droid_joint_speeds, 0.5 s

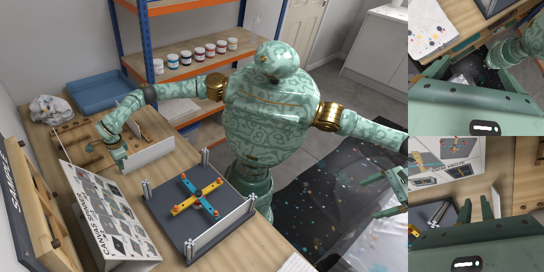R joints 81 66 -63 81 123 -123 84, 511 -484 142, 0 0 -100, -48 -88 1, 22. L joints -25 80 61 110 163 -122 -9, 361 411 274, 14 -54 -83, -96 -27 1, 110. Torso joints 287. Base. Camera 986 63 934, -68 -26 -68, -40 92 4

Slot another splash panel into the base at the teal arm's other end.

[-0.14, 0.38, -0.01, 0.57, 0.06, 0.18, 0.13, 0.80, 0.00, 0.00, 0.00, 0.00, 0.00, 0.00, 0.00, 0.00, 0.000, 0.000, 0.000, 0.000]
